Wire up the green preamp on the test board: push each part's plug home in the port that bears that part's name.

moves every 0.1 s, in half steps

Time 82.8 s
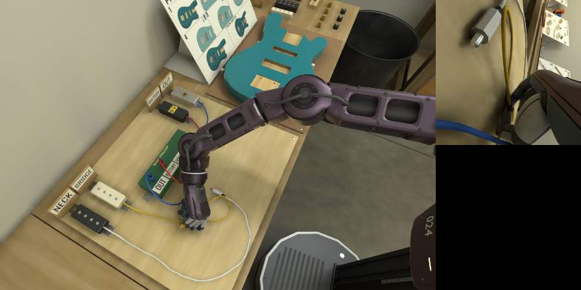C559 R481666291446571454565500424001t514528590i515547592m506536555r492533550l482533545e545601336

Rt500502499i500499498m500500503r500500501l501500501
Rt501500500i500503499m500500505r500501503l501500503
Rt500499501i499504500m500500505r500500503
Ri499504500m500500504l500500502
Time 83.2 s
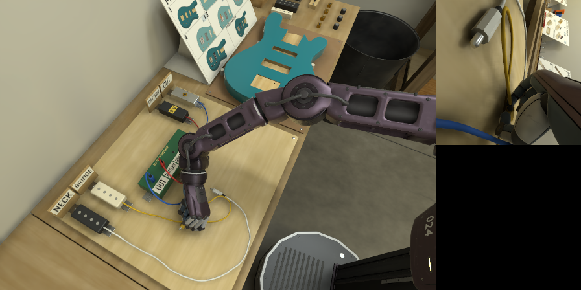C559 R481666291446571454565500424003t515527590i515550591m506536559r492534553l482533547e545601336

Rm500501503r500500502l500500501
R501498498i500501500m500500502l500500501
R503496499r500500502l500500501
R503494499t500506499i501495500l500499502
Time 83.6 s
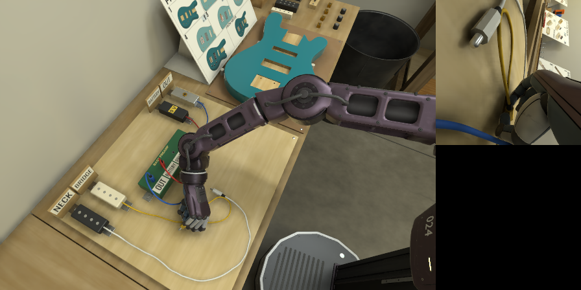C559 R481665291446571454565500424005t514527591i515552592m506536562r492534554l482533549e545601336

Rr500500501
Ri500495500
Rt500502498i500497498
Rt501506497i501493496m500500498r500501498l500501498
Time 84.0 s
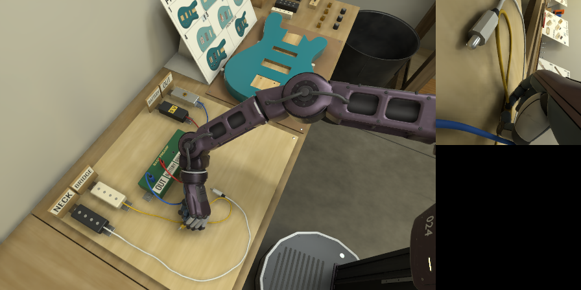C559 R481665292446571454565500424001t514530591i515550593m506536562r492533555l482532550e545600337

Rt501510494i502489493m500500497r500500497l501500498
Rt502511495
Rm500500497r500500498l501501498
Rm500500497r500500498l501500498
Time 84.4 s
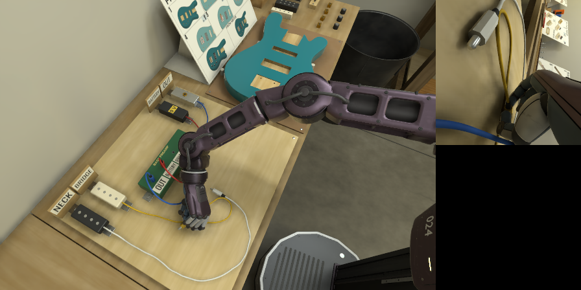C559 R481665291446571454565500424001t515530591i515550592m506536559r492534553l483533548e545600337

Rr500500498
Rm500500497r500500498l500500498
hold
Rm500500497r500500498l500500498
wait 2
